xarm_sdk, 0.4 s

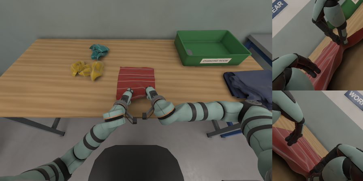R 443 -61 45, 41 11 -90, 88 22 43, 0, tips 12 30 106, 15 41 105, 7 40 107. L 430 34 26, 41 -9 -91, -88 22 -42, 49, tips 12 -9 104, 17 -70 105, 3 -71 105. Base. Head 0 48. Camera 146 -1 535, 55 0 -84, 0 -100 0
right.set_servo_cartesian([443.0, -60.6, 45.2, 154.8, -0.4, 104.4])
right.set_gripper_position(0)
right.move_thumb(11.8, 30.1, 106.1)
right.move_index(15.3, 40.8, 104.8)
right.move_middle(6.7, 40.3, 106.6)
left.set_servo_cartesian([429.9, 33.8, 26.3, -154.9, 0.4, -103.6])
left.set_gripper_position(517)
left.move_thumb(12.3, -8.8, 104.1)
left.move_index(17.3, -70.0, 105.1)
left.move_middle(3.2, -70.8, 105.3)
base.move(0.0, 0.0, 0.0)
head.move(0.0, 48.1)

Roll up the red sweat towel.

right.set_servo_cartesian([442.9, -60.6, 45.2, 154.8, -0.4, 104.4])
right.move_thumb(14.6, 54.0, 97.4)
right.move_index(16.5, 28.4, 100.2)
right.move_middle(4.6, 32.3, 102.2)
left.set_servo_cartesian([449.6, 25.2, 26.1, -154.9, 0.5, -106.2])
left.move_thumb(12.4, -8.5, 104.1)
left.move_index(17.3, -70.2, 105.1)
left.move_middle(3.2, -71.0, 105.4)
head.move(-0.1, 48.1)
